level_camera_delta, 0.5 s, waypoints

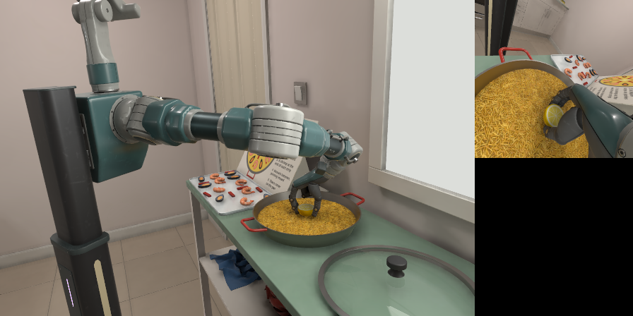R 170 432 913, -1 100 1, -79 -1 62, 35, tips 15 21 124, 24 70 126, 6 71 125, -10 43 56, -22 42 51. Base. Camera 475, -2 27 96, 100 7 0

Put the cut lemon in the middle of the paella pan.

R500502500500500500485t501507499i499497499m500496499r500500500l500500500 B500500500
